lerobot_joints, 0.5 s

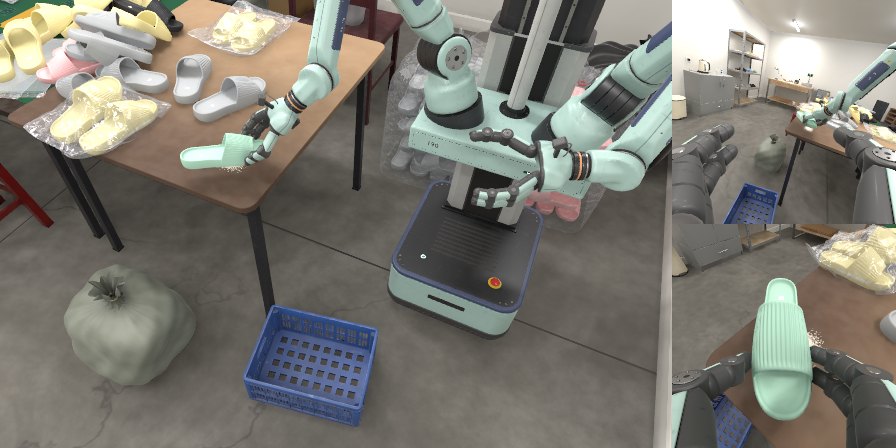R joints 40 16 6 131 60 -43 59, 477 -618 834, 40 -58 -71, -82 -57 1, 68, tips 0 -50 176, 15 39 178, -15 43 178. L joints -10 21 -14 140 78 76 -80, 484 -9 1012, 33 -94 -11, -90 -35 27, 129, tips 0 77 177, 15 -75 178, -15 -75 178. Torso joints 399. Camera 1322 51 1705, -60 -28 -75, -44 90 1
{"right_j1.pos": 39.6, "right_j2.pos": 15.5, "right_j3.pos": 6.1, "right_j4.pos": 131.2, "right_j5.pos": 60.0, "right_j6.pos": -42.7, "right_j7.pos": 58.6, "right_grip.pos": 45, "right_thumb_x.pos": 0.0, "right_thumb_y.pos": -49.6, "right_thumb_z.pos": 176.1, "right_index_x.pos": 15.2, "right_index_y.pos": 38.7, "right_index_z.pos": 177.6, "right_middle_x.pos": -15.2, "right_middle_y.pos": 43.1, "right_middle_z.pos": 177.5, "left_j1.pos": -10.3, "left_j2.pos": 20.9, "left_j3.pos": -14.1, "left_j4.pos": 139.7, "left_j5.pos": 77.9, "left_j6.pos": 76.5, "left_j7.pos": -80.2, "left_grip.pos": 85, "left_thumb_x.pos": 0.0, "left_thumb_y.pos": 76.6, "left_thumb_z.pos": 177.0, "left_index_x.pos": 15.2, "left_index_y.pos": -74.7, "left_index_z.pos": 178.5, "left_middle_x.pos": -15.2, "left_middle_y.pos": -74.7, "left_middle_z.pos": 178.5, "t1.pos": 398.7}

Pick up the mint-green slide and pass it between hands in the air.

{"right_j1.pos": 45.5, "right_j2.pos": 11.4, "right_j3.pos": 9.7, "right_j4.pos": 138.8, "right_j5.pos": 30.1, "right_j6.pos": -36.6, "right_j7.pos": 63.4, "right_grip.pos": 30, "right_thumb_x.pos": 0.0, "right_thumb_y.pos": -27.2, "right_thumb_z.pos": 173.1, "right_index_x.pos": 15.2, "right_index_y.pos": 21.1, "right_index_z.pos": 174.7, "right_middle_x.pos": -15.2, "right_middle_y.pos": 25.7, "right_middle_z.pos": 175.5, "left_j1.pos": -15.5, "left_j2.pos": 28.2, "left_j3.pos": -12.3, "left_j4.pos": 130.2, "left_j5.pos": 75.6, "left_j6.pos": 68.5, "left_j7.pos": -79.3, "left_grip.pos": 69, "left_thumb_x.pos": 0.0, "left_thumb_y.pos": 63.6, "left_thumb_z.pos": 177.2, "left_index_x.pos": 15.2, "left_index_y.pos": -62.3, "left_index_z.pos": 178.4, "left_middle_x.pos": -15.2, "left_middle_y.pos": -62.3, "left_middle_z.pos": 178.4, "t1.pos": 398.6}
